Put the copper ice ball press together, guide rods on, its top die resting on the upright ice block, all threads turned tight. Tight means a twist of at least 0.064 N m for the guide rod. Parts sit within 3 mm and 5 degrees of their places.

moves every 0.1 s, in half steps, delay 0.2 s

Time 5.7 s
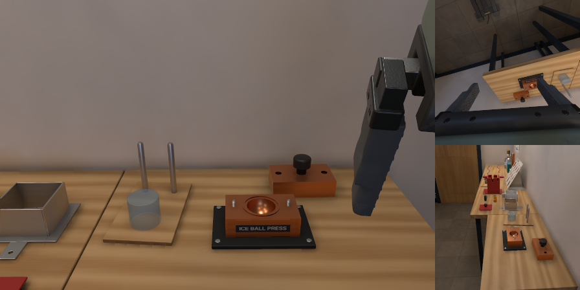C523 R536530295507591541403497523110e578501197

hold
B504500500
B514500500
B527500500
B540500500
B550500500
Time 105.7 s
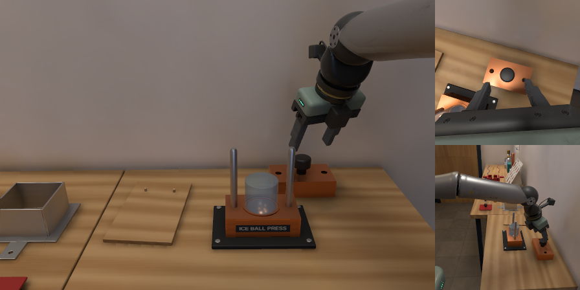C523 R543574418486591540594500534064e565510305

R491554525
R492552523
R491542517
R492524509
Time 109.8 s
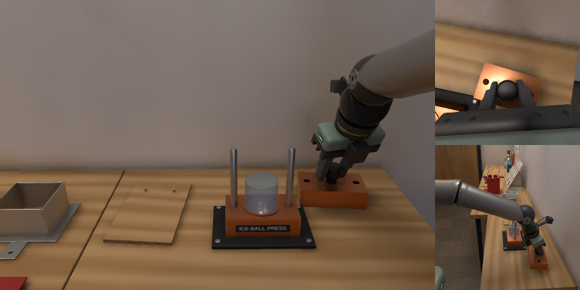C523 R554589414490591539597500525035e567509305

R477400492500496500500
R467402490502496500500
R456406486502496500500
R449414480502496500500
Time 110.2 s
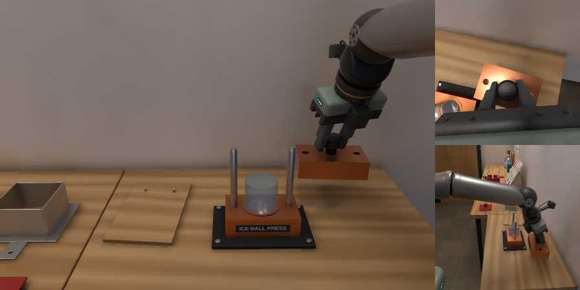C523 R551571414489592539596500527035e568508301

R440424473502496500500
R435432468502496500500
R428446458502496500500
R424462449502496502500
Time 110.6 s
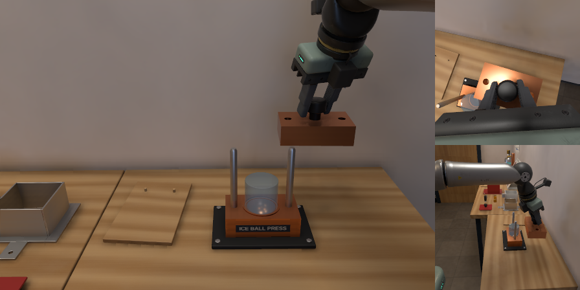C523 R540553409488591539595500530035e566507298

R427482444500496502500
R438500442500496500500
R457512449
R472512462
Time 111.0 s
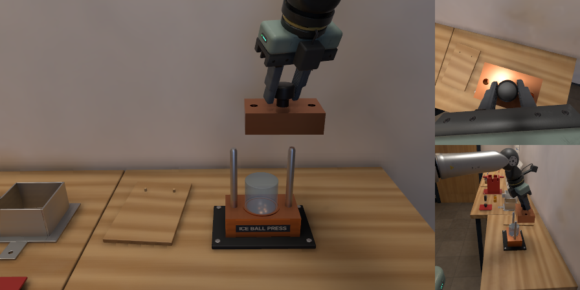C523 R524545399486591539595500533035e564505292

R489506482500498500500
R495500493
hold
hold
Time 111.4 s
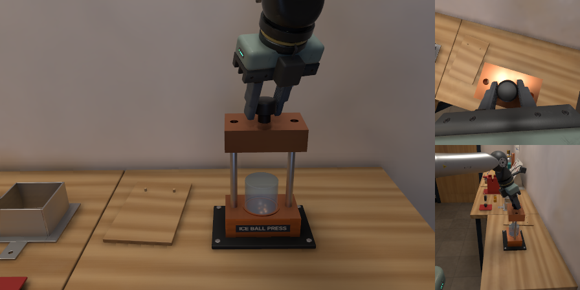C523 R517548391486591539594500534035e565504287

R500502498
R500510498498500500500
R500514498
R500514498
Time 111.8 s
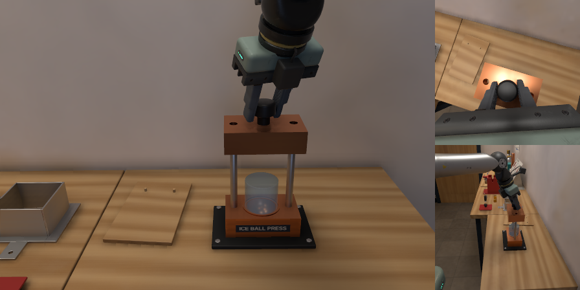C523 R517550391486591539594500534035e565504287

R500516498
R500520498
R502526498
R502532498
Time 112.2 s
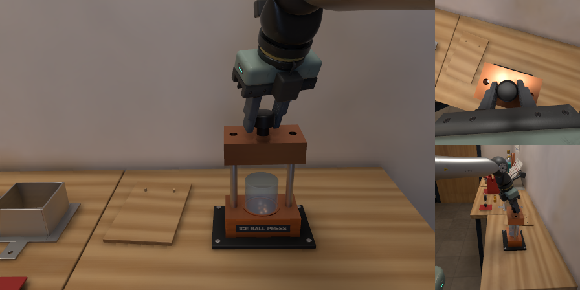C523 R516554391486591538594500534035e565504287

R500532500
R500528498
R500522498
R500514498
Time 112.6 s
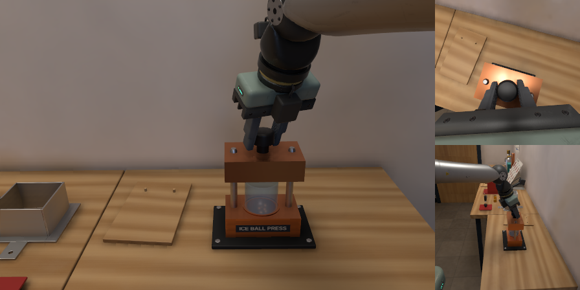C523 R516562391486591538594500534035e565504287

R500506498
hold
hold
R500502500500500500511
hold
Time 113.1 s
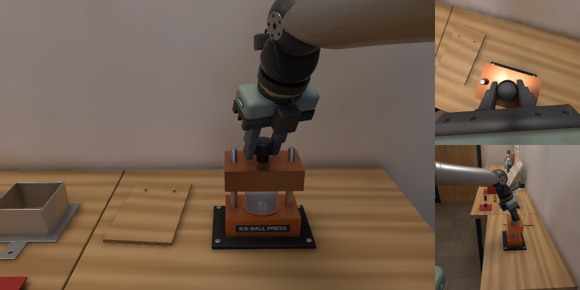C523 R517565391486591538594500534035e565504287

hold
hold
R501492496
R504474489
R508448479500500500506
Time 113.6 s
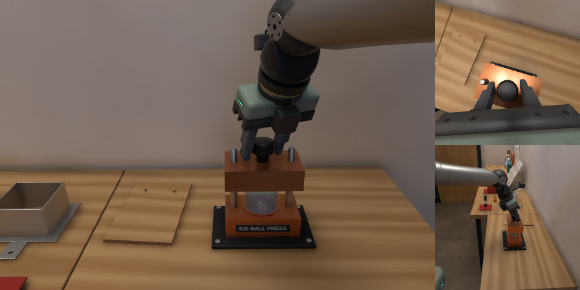C523 R517565391486591538594500534046e565504287

R511424472
R512410468500500500512
R512406470
R509420473498500500505
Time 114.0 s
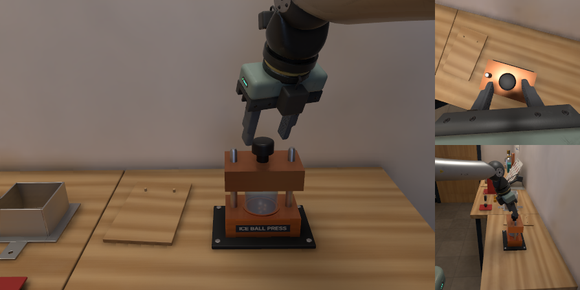C523 R518555387486591538594500534052e567502283

R508440481
R504464491
R503486496
hold
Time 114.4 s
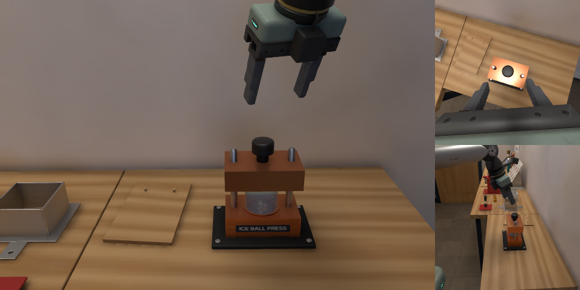C523 R520537381486591538594500534070e569502280

hold
R500500500
hold
hold
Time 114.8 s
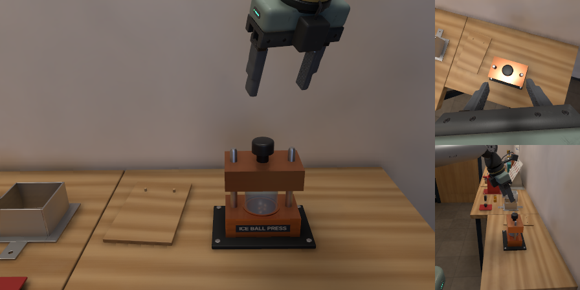C523 R521535380486591538594500534070e569502279

hold
hold
hold
hold
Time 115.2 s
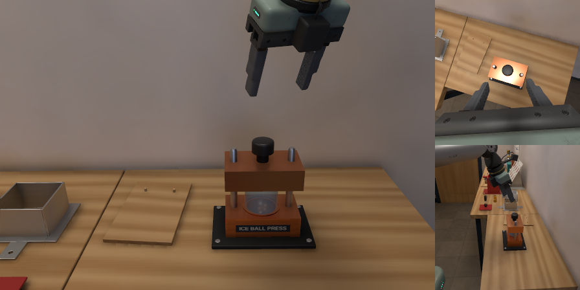C523 R520535380486591538594500534070e569502279

hold
hold
hold
hold
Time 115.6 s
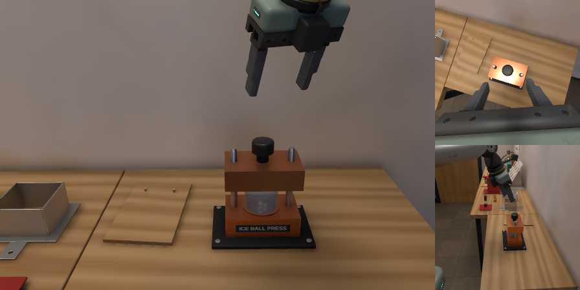C523 R520535380486591538594500534070e569502279

done
